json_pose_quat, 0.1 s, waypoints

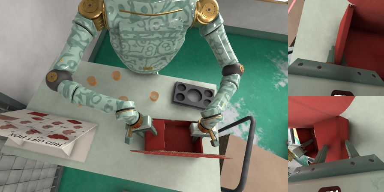R 538 -30 91, 29 45 -84, 0 -88 -47, 57. L 572 219 21, 32 -4 -95, -14 -99 0, 9. Base. Camera 660 -86 771, -43 7 -90, 8 100 4
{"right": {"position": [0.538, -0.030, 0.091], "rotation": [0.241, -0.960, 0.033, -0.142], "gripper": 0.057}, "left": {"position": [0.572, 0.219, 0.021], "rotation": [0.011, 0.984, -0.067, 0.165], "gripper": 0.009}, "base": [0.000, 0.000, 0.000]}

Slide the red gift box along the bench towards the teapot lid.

{"right": {"position": [0.540, -0.025, 0.076], "rotation": [0.106, -0.984, 0.050, -0.136]}, "left": {"position": [0.573, 0.219, 0.011], "rotation": [0.006, 0.983, -0.065, 0.171], "gripper": 0.000}, "base": [0.000, 0.000, 0.001]}
